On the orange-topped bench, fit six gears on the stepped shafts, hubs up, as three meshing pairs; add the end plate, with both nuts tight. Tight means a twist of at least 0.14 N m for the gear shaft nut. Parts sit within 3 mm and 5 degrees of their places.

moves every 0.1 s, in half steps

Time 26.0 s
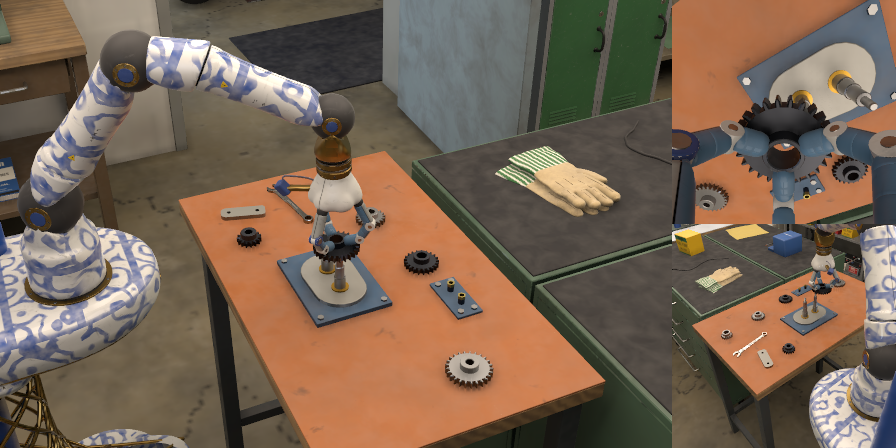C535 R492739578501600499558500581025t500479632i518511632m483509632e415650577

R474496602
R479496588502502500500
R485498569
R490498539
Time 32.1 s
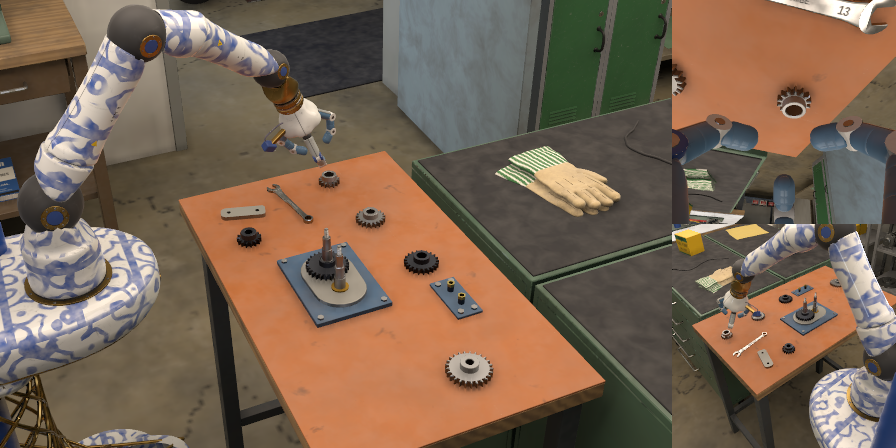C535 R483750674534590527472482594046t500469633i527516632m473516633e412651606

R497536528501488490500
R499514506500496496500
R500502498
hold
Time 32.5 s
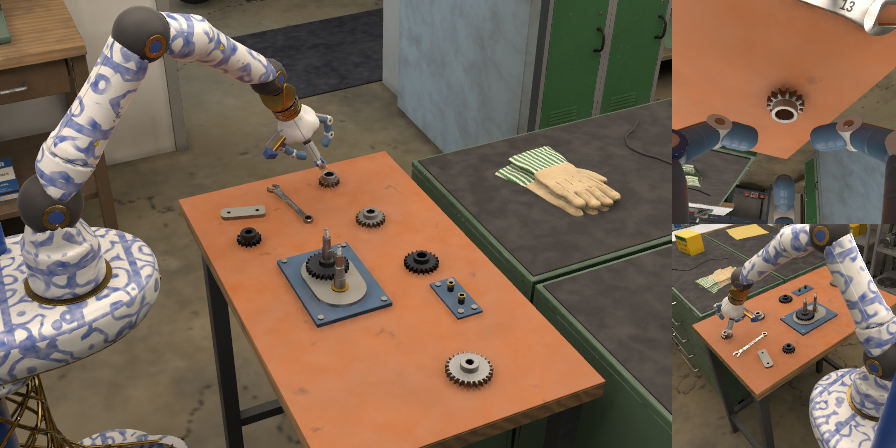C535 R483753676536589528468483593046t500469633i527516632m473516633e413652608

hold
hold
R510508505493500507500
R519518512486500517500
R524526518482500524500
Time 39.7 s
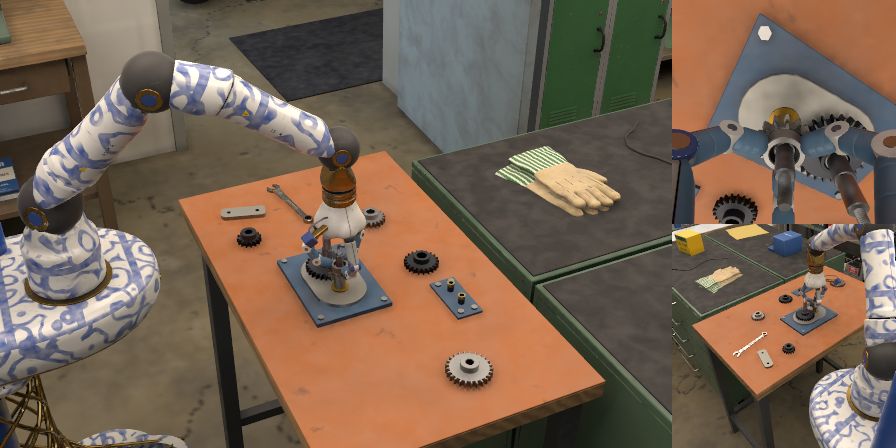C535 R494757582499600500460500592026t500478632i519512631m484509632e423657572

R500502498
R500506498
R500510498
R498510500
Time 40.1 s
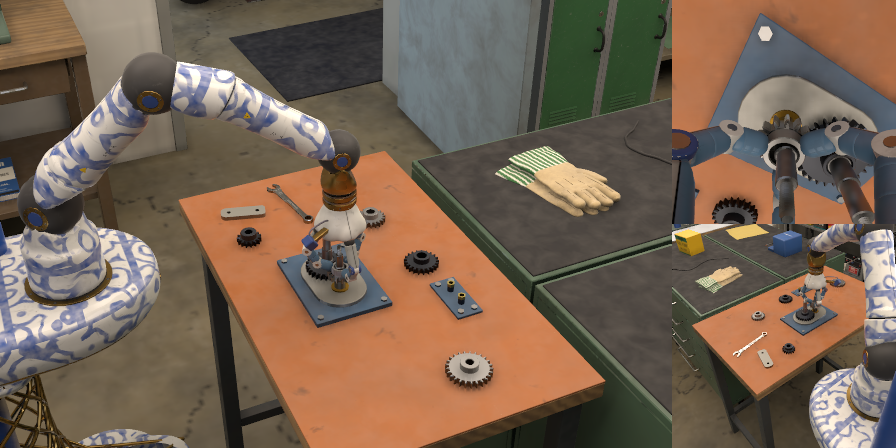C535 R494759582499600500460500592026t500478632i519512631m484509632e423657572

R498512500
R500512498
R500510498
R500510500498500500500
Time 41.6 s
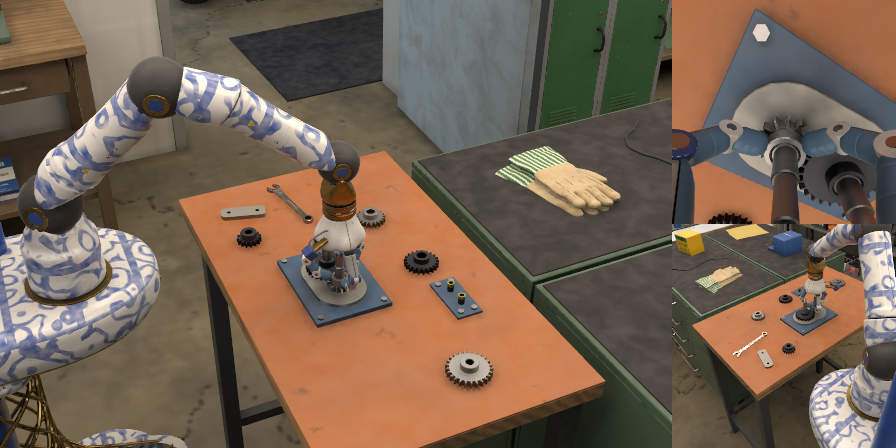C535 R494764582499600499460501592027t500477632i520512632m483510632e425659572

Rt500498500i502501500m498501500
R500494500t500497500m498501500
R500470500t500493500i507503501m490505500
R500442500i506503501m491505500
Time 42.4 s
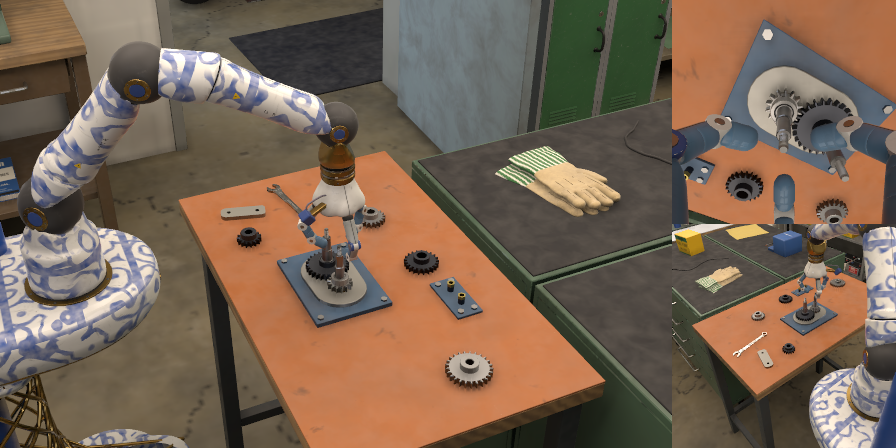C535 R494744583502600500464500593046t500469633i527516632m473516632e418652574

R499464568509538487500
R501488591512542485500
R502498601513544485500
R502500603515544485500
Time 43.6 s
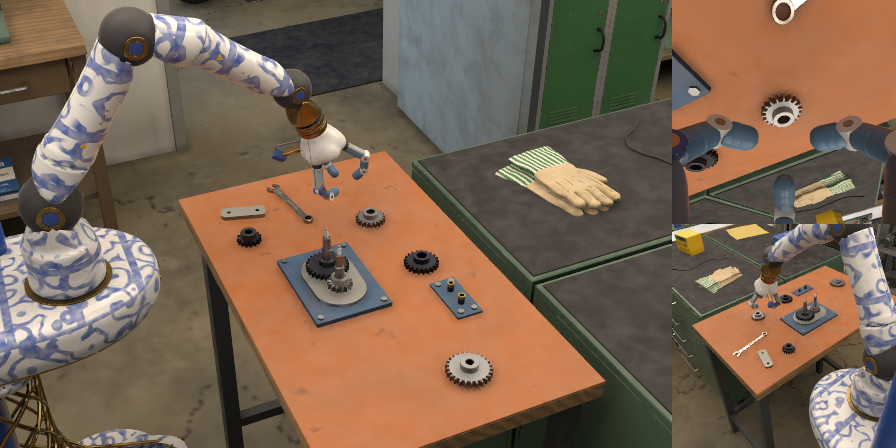C535 R496748641537591517550465579045t500469633i527515632m473516632e411648598

R500534524513518495500
hold
hold
hold
B500499500
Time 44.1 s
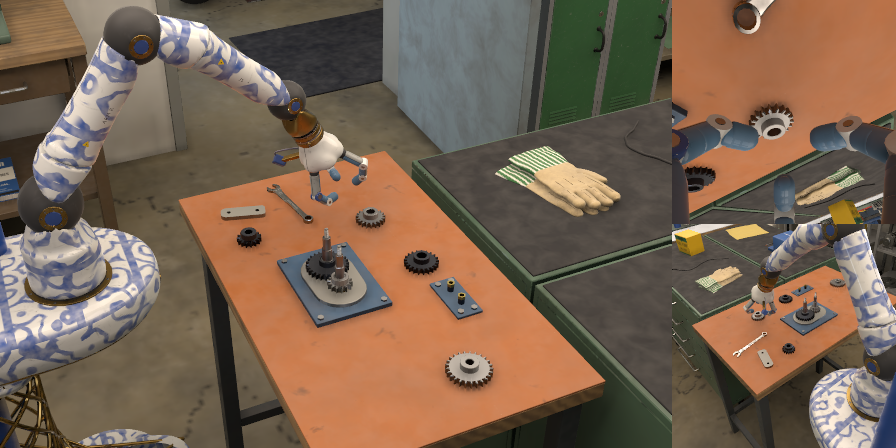C535 R496753644541589519555460573045t500469633i527515632m473516632e412649601

R500500500 B502493500
B505481500
B508467500
B511455499
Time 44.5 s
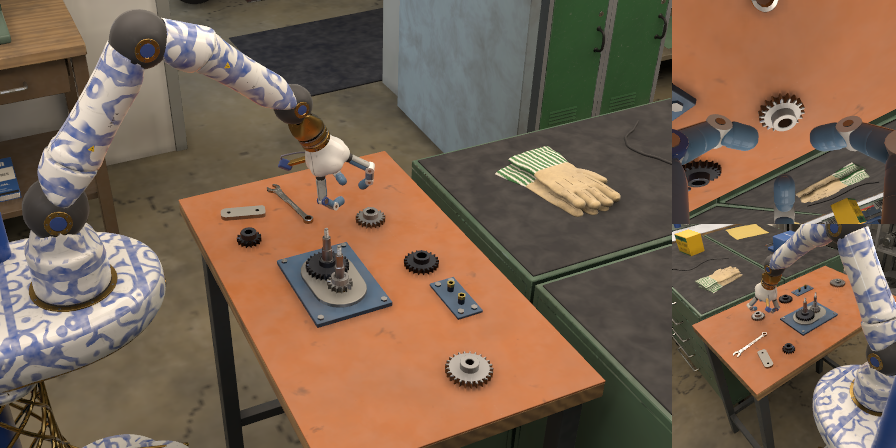C535 R501753638541589519555460573045t500469633i527515632m473516632e416649595

B513446499
B514441499
B514440499
B514442499
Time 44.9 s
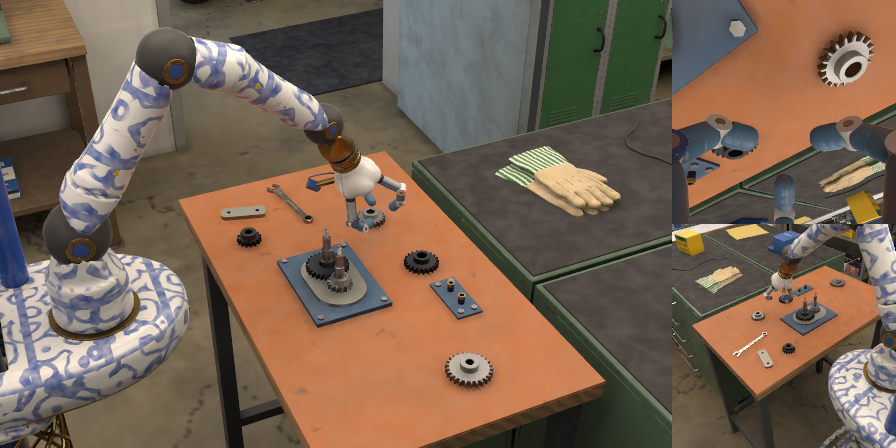C535 R516753617541589519555460573045t500469633i527515632m473516632e431649575

B513448500
B511457500
B507469500
B504484500
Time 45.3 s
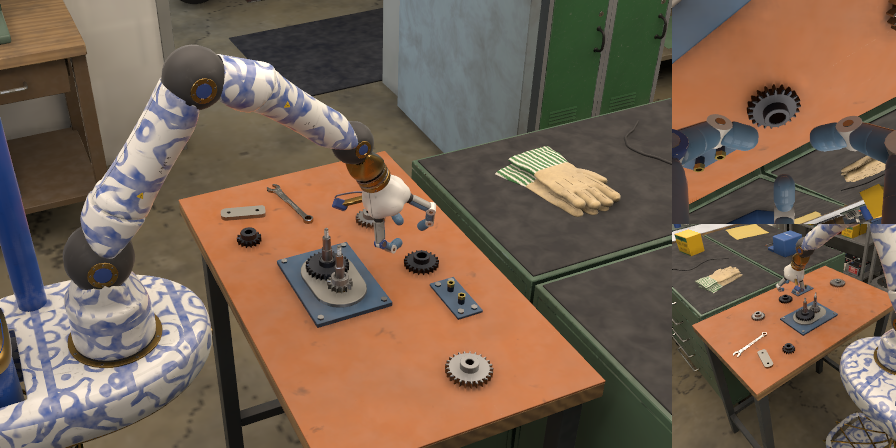C535 R527753602541589519555460573045t500469633i527515632m473516632e442649559

hold
hold
hold
R502500498500500502500
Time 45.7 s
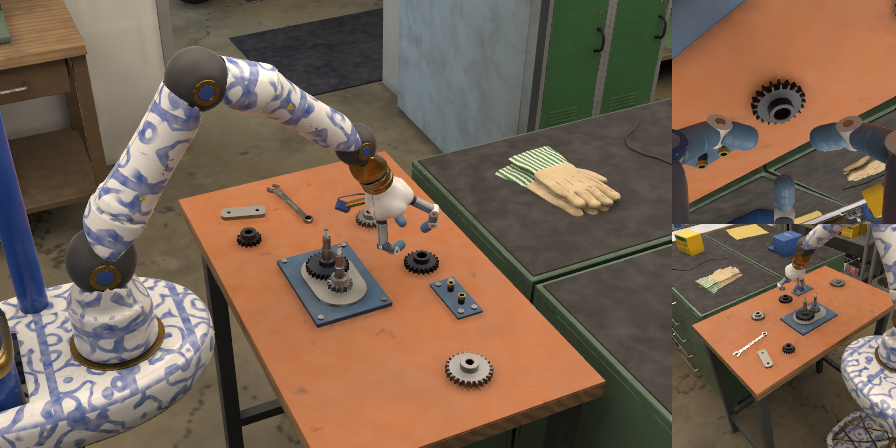C535 R528753601541589519555460573045t500469633i527515632m473516632e443649558

R508508505495500510500
R517518508492500519500
R525528508487500527500
R529532509485500531500
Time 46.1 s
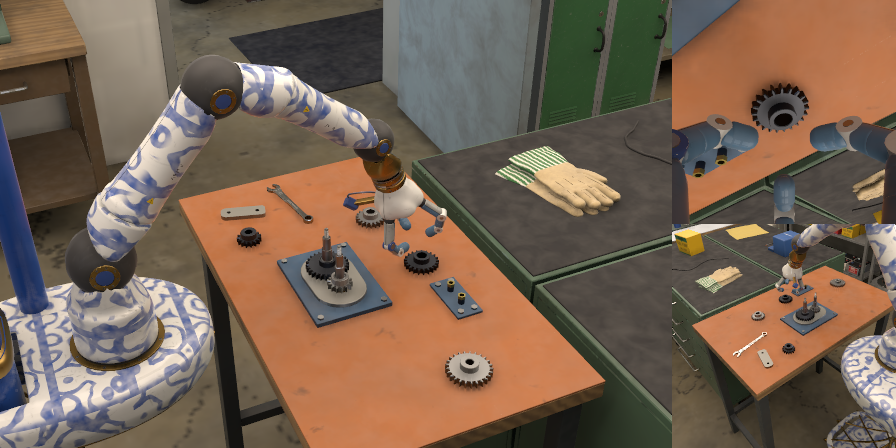C535 R530756602529595514559471575045t500469633i527515632m473516632e450655561

R525534510485498533500
R519536508485498533500
R512536505487500529500
R506534503490500523500
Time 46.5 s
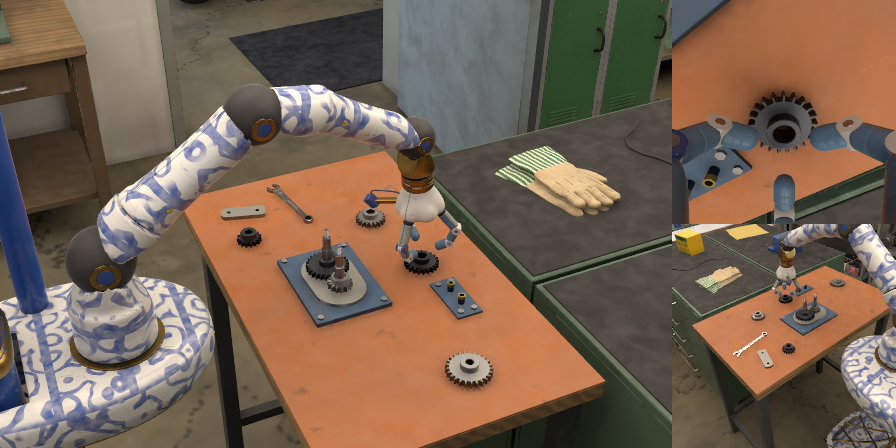C535 R534764604506600503563494578045t500469633i527515632m473516632e463670566

R502530500493500513500
R500528500
R500518500
R500506498500500500500
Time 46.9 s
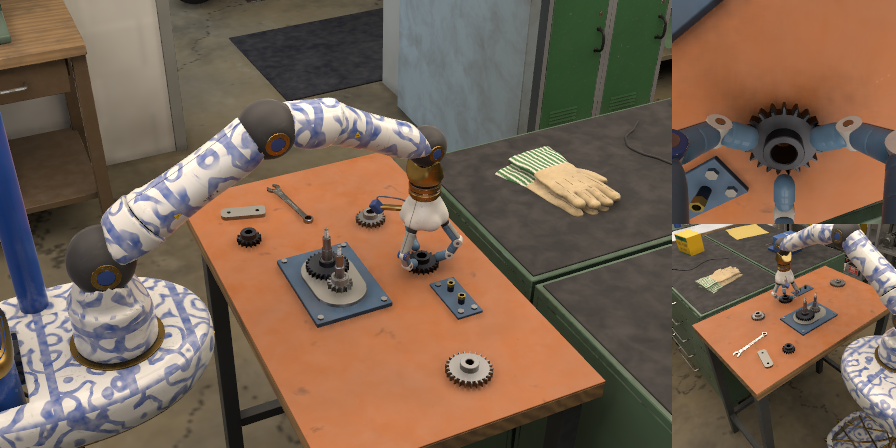C535 R534769604500600500563500578045t500469633i527515632m473516632e467676568

hold
hold
Rt500501500i498499500m502498500
Rt500503500i496498500m504497500
Rt500504500
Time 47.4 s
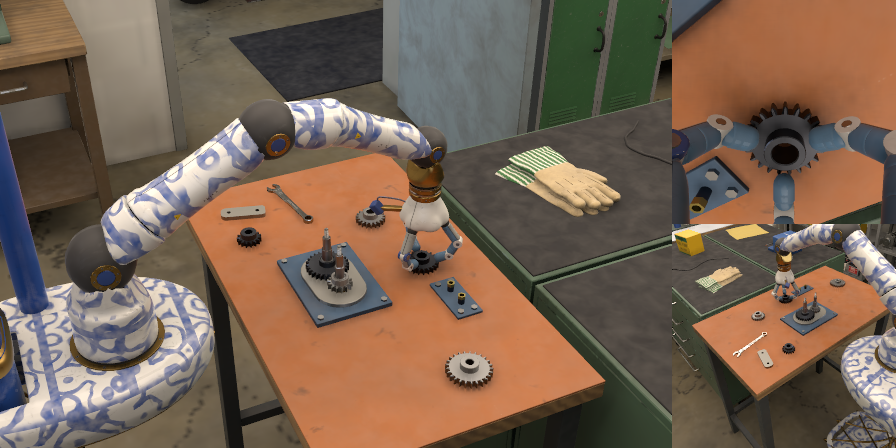C535 R534769604500600500563500578042t500471633i525514632m475514632e467676568

Rt500506500i496498500m504498500
Rt500505500i496498500m504498500
Rt500504500i496498500m504498500
Rt500503500i496498500m504498500
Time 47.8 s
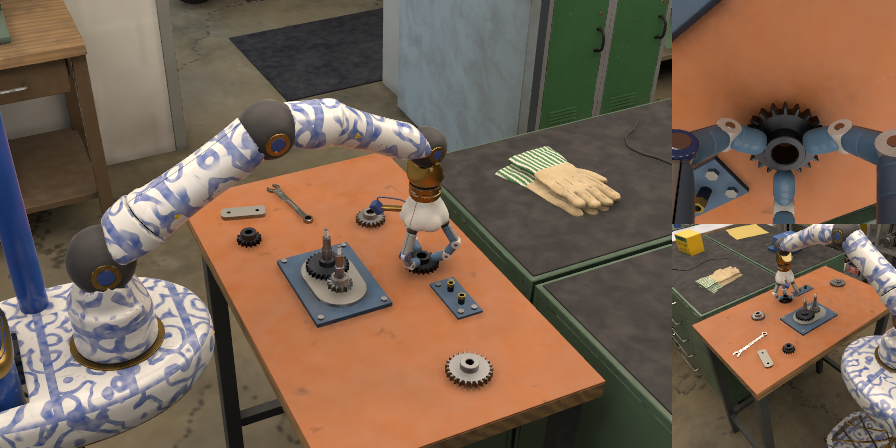C535 R534769604500600500563500578032t500477633i521512632m480512632e467676568

Rt500498500i501500500m504498500
Rm504498500
Rt500500499i499499500m500499500
Rt500504498i494496497m504498497
Rt500508496i489494494m508495494
Rt500508497i489494494m509495494
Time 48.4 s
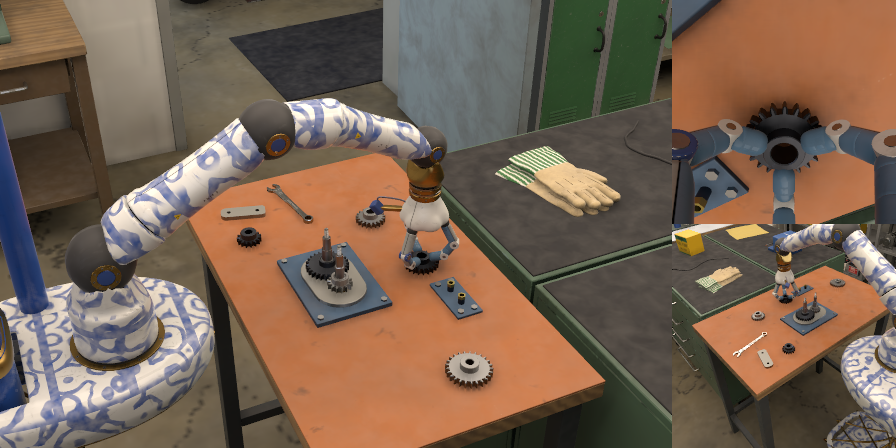C535 R534769604500600500563500578027t500477632i520511632m483510632e467676568

Rt500505498i492495496m507496496
hold
hold
R500496500t500505497
R500478500
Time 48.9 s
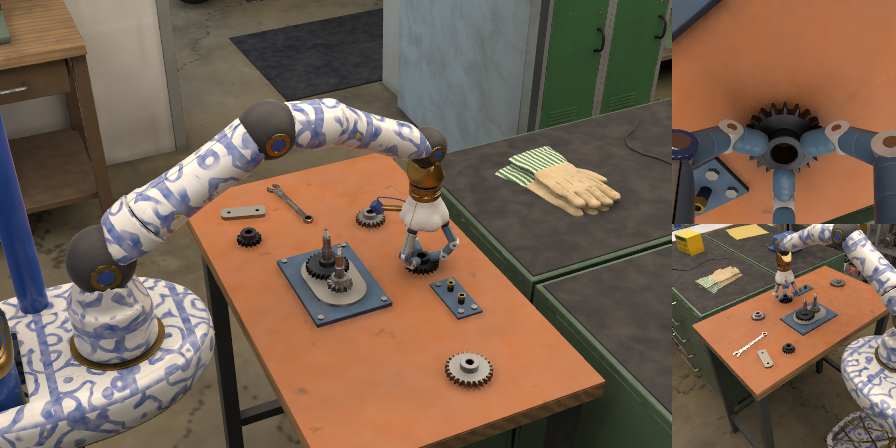C535 R534769604500600500563500578027t500478632i519512632m483510632e467676568

R498454500
R498422500t500506497i491494495m508496496
R498398500500498500500t500507496i490493494m509495495
R486390497t500508496i489493493m510494494
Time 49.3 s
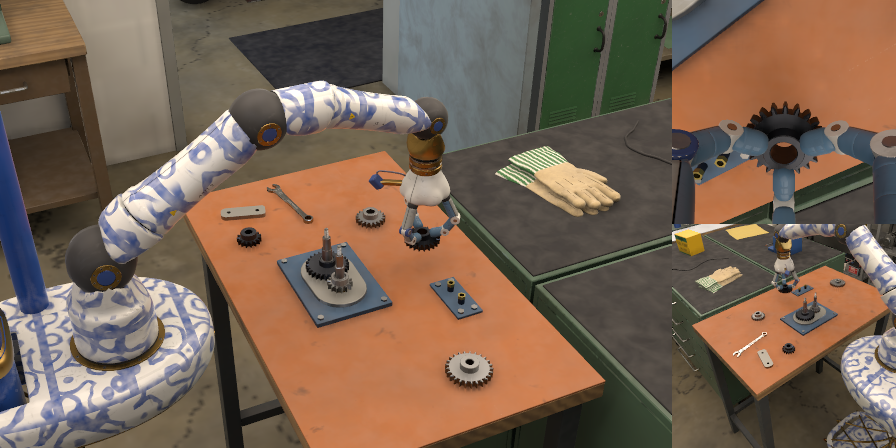C535 R534752604500600500562500578026t500478632i519511632m484509632e464671567

R467398493500496500500t500508495
R435424488
R409452483500498502500
R393476482500498502500
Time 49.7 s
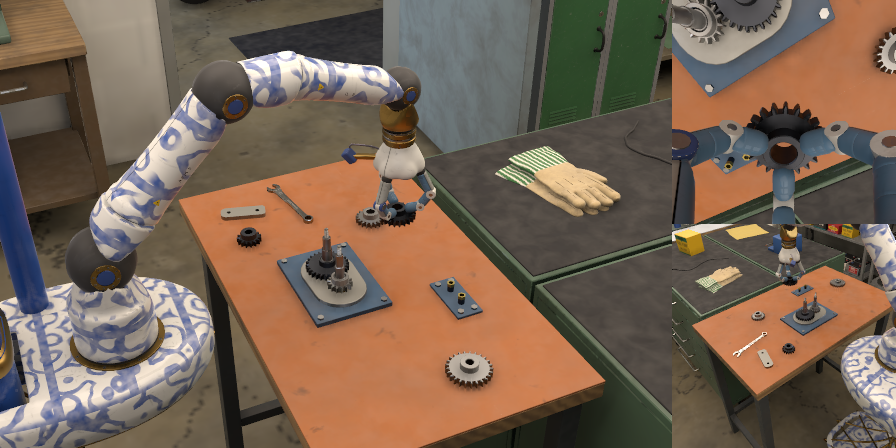C535 R519738601501600500561499579026t500478632i519511632m484509632e452657563

R387492481
R388498479500498502500
R389498479500496502500
R403498483
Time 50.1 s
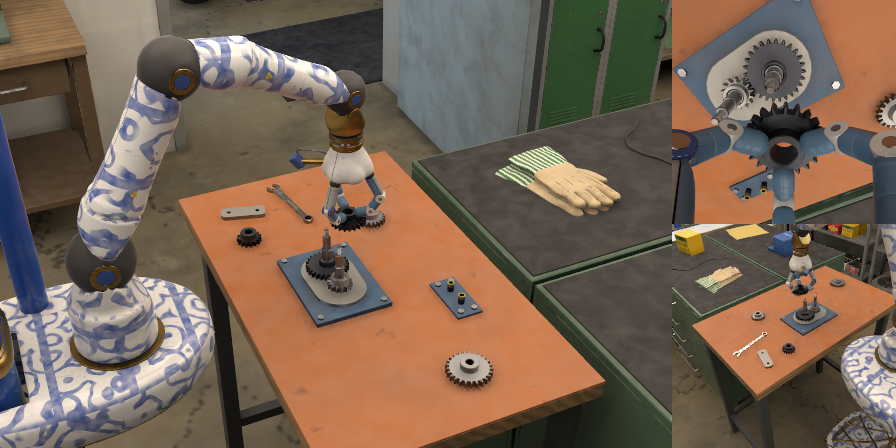C535 R496738597501600501559499580026t500478632i519511632m484509632e434644557

R425498487
R459500492
hold
R498498500
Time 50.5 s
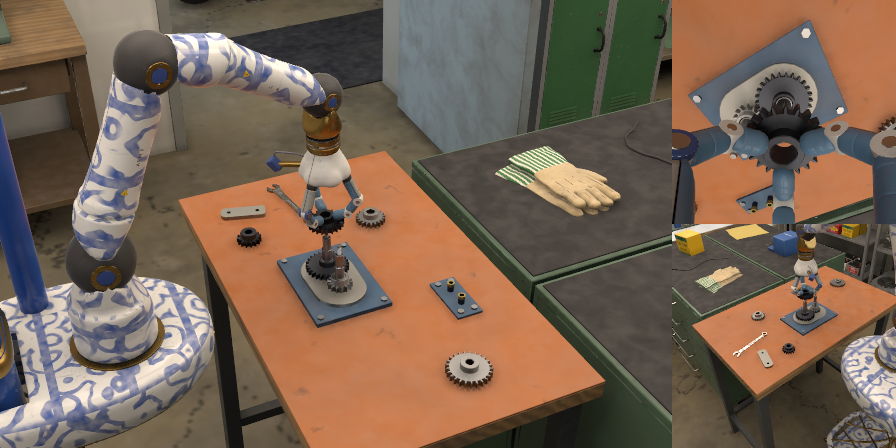C535 R488738595500600500559499581026t500478632i519511632m484509632e426641554

hold
R500500500500500502500
R502510500497496506500
R504522500495494508500
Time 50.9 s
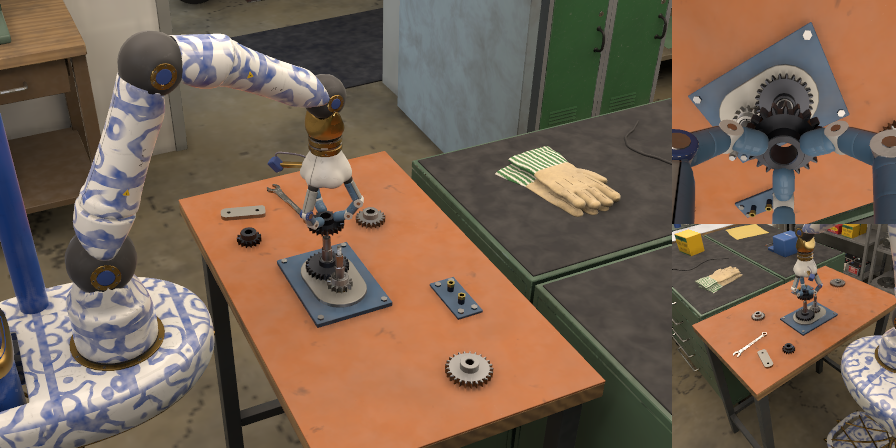C535 R488740595498600499558502582026t500478632i519511632m484509632e428641555

R502534500
R500542500i490492493m509495494
R498542500
R500534500
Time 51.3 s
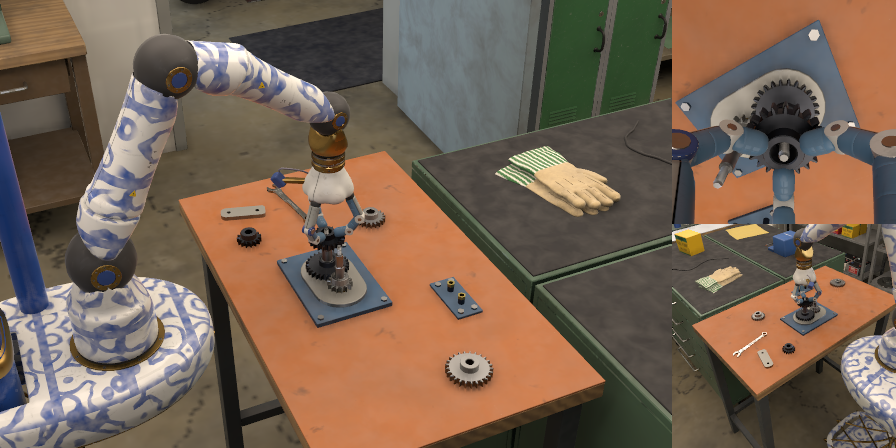C535 R489749595496600498557504582026t500478632i519511632m484509632e433644557

R500518500
hold
hold
hold
R500500500
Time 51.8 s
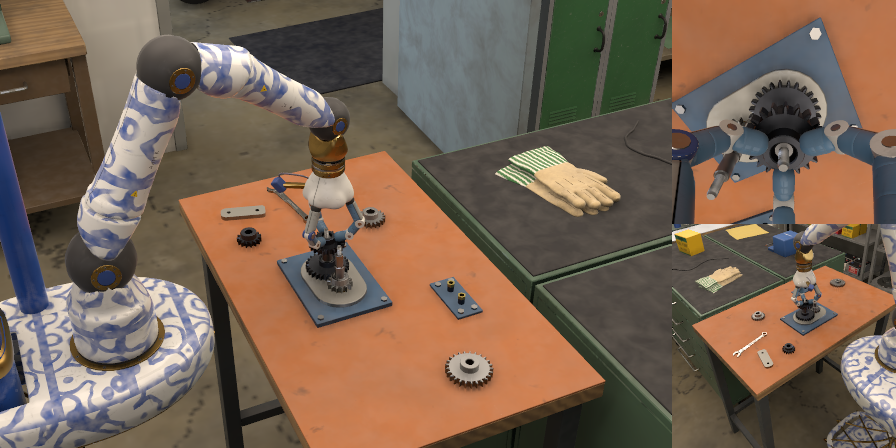C535 R489750595497600498557504582026t500478632i519511632m484509632e434644557

R500502500
R500506500
R500510500
R500510500
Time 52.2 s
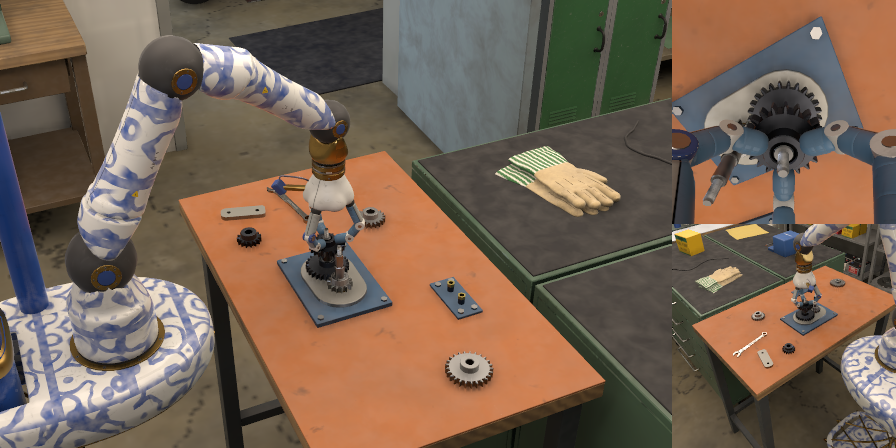C535 R489752595496600498557504582026t500478632i519511632m484509632e435645558

R500508500
R500508500
R500510500
R500510500
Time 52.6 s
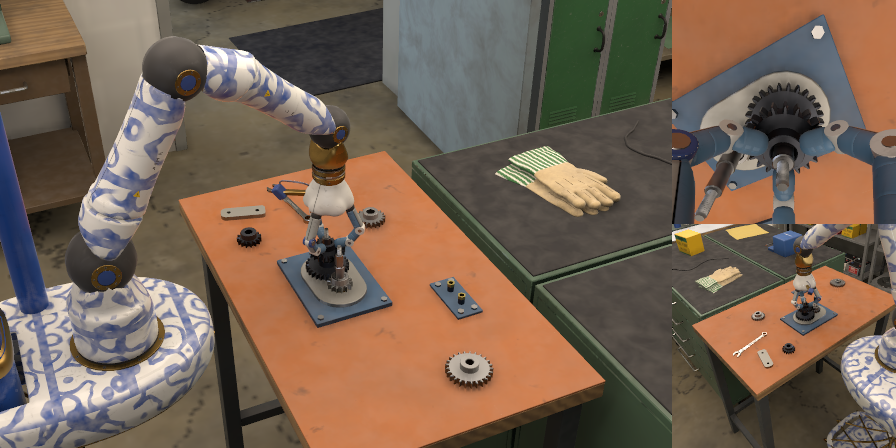C535 R489755595496600498557504582026t500478632i519511632m484509632e436645558

R500510500
R500508500
R500508500500498500500
R500510500
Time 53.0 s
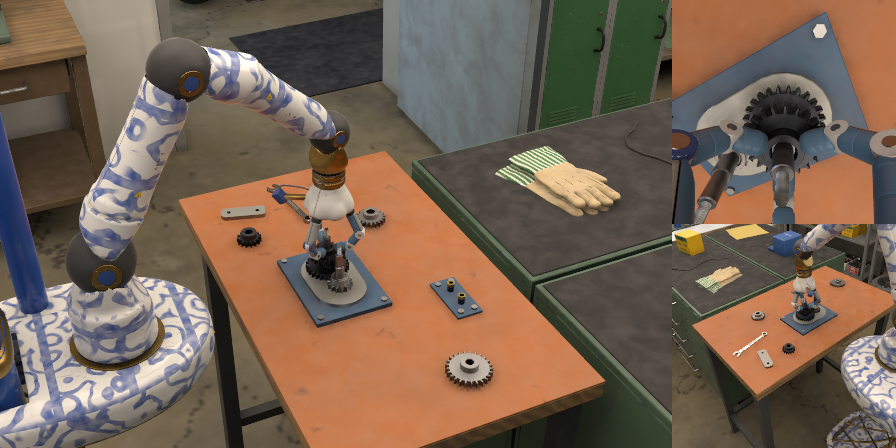C535 R489757595497600498557504582026t500478632i519511632m484509632e437646559

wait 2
Ri491493494m507496496
Rt500503498i496497498m503498499
Rt500499500i500500501m500500501
Ri501501500m499501500
Rt500498500i501501500m499501500
R500494500t500498499i502501499m498501499
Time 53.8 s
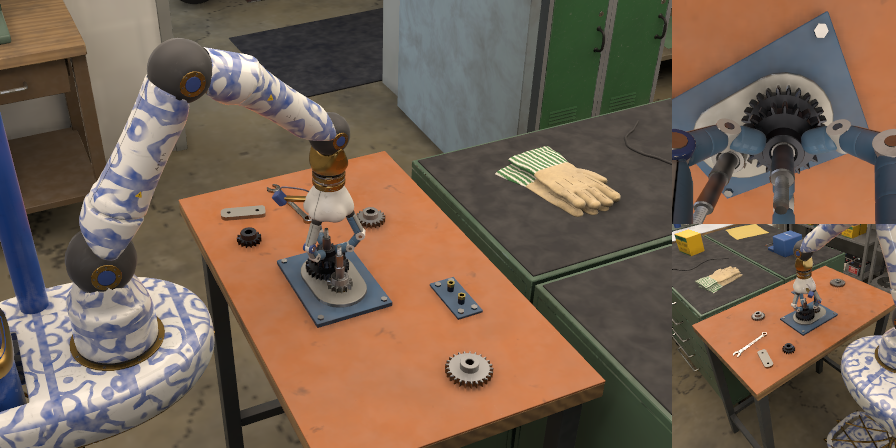C535 R489758595497600498556504583030t500476632i521512633m482510632e437646559

R500468500t500495500i504502500m496503500
R500440500t500494500i507504500m491505500
R498422500502496498500i505503500
R502420504504488496500
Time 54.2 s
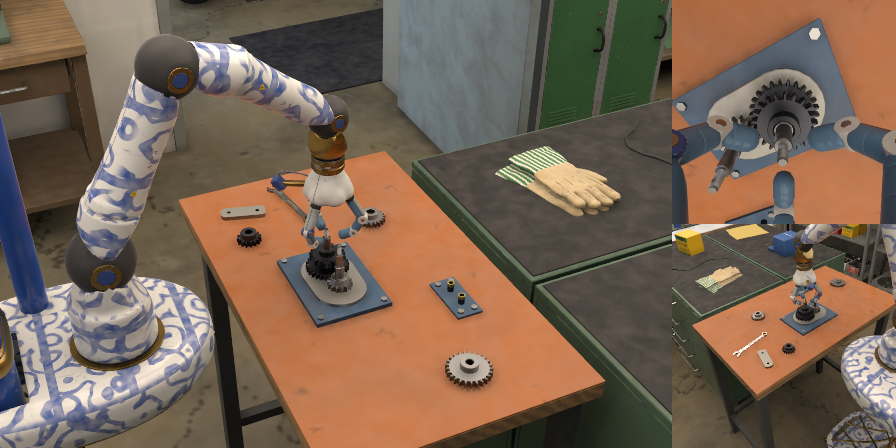C535 R489747595497600499555502583043t500470632i526515633m475514632e432643557

R508444521507478493500
R516474542509472489500
R521494554509470487500
R522498558510468485500
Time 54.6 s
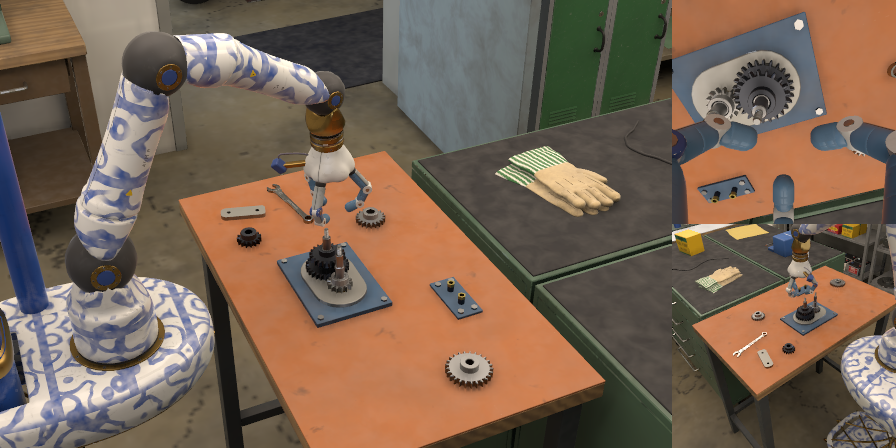C535 R492739603504600505539494592046t500469632i527516632m473515632e429642556

R522500560510468485500
R524500561510468483500
R522502560508468483500
R522504558508468481500
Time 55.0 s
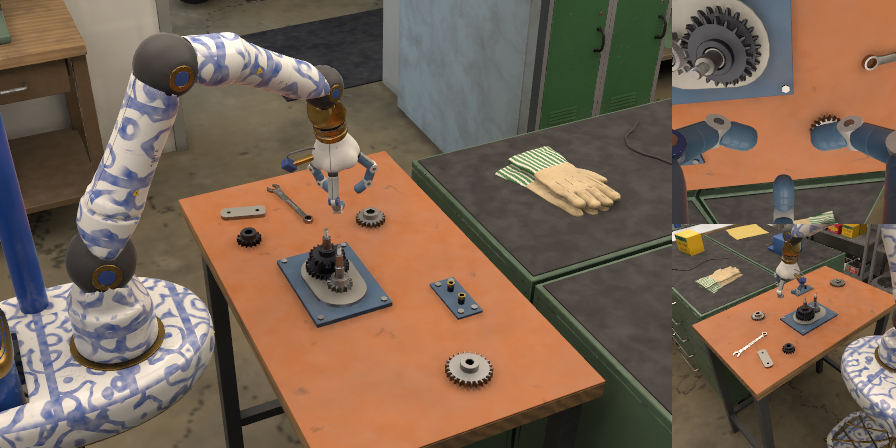C535 R497740616514598513515485598046t500469632i527516632m473515632e433644559

R521508556506470480500
R519514552506470480500
R517520550506470480500
R518528546504470480500
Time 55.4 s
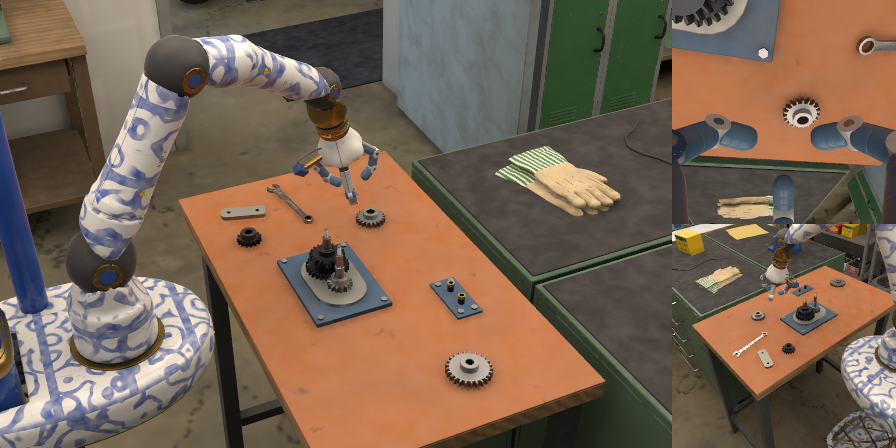C535 R501742628523595521491481598046t500469632i527516632m473515632e436646562

R516534544504470478500
R514540540504470478500
R511540531502474480500
R508536523502480484500
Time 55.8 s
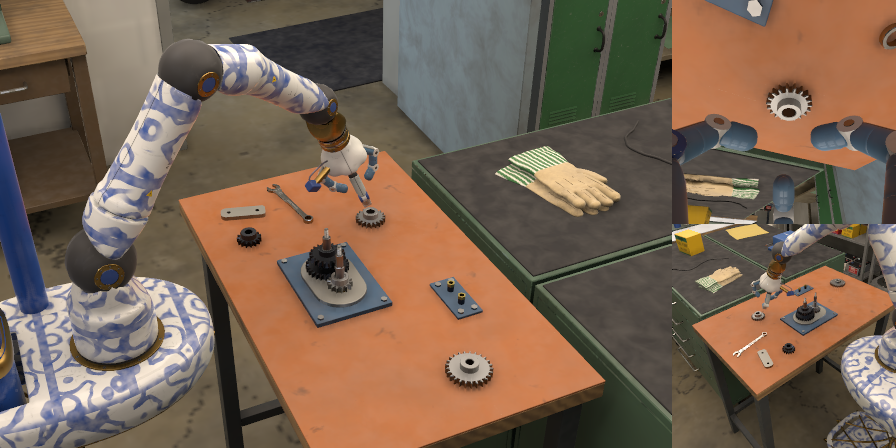C535 R505750636531591528468482593046t500469632i527516632m473515632e440650566

R505522513501488490500
hold
hold
hold
